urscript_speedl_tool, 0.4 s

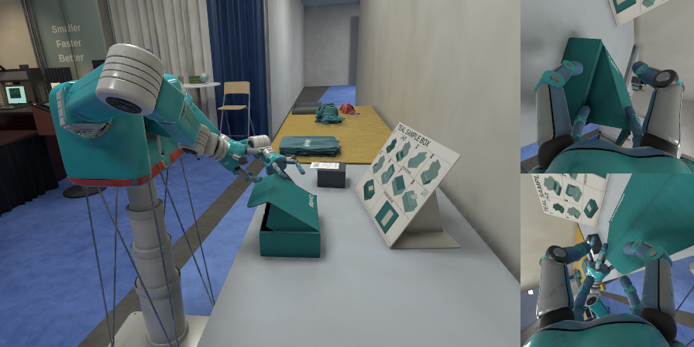R -23 305 911, 72 54 44, -69 60 40, 64, tips 0 -39 123, 38 0 123, 0 38 123, -38 0 123. L 80 403 1025, 47 42 -77, 77 -63 12, 88, tips 0 52 123, 51 0 124, 0 -50 123, -50 0 123. Base. Camera 1319, -2 34 94, 100 5 0

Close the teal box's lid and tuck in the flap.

speedl(in_tool([-0.028, 0.067, 0.039, 0.01, 0.10, 0.07]), a=5) # right
rq_move(126) # right
set_thumb([0.000, 0.000, 0.000]) # right
set_index([0.000, 0.000, 0.000]) # right
set_middle([0.000, 0.000, 0.000]) # right
set_ring([0.000, 0.000, 0.000]) # right
speedl(in_tool([0.000, 0.000, 0.000, 0.00, 0.00, 0.00]), a=5) # left
rq_move(34) # left
set_thumb([0.000, 0.000, 0.000]) # left
set_index([0.000, 0.000, 0.000]) # left
set_middle([0.000, -0.003, -0.002]) # left
set_ring([-0.003, 0.000, 0.002]) # left
set_base([0.000, 0.000, 0.000])
